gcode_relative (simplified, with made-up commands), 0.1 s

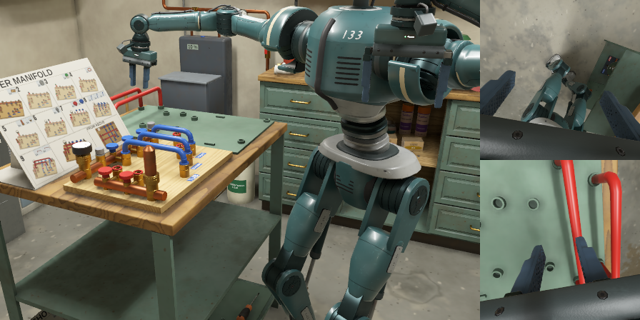R 290 -748 1014, 8 -9 -99, 54 -83 12, 40. L 270 309 1186, 0 0 -100, 58 -82 0, 110. Base. Camera 968 781 1399, -55 -74 -39, -81 59 0

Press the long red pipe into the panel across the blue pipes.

T1 G91 G1 X-3.4 Y-10.4 Z-3.9 A-0.1 B-0.3 C-1.1 S40.4
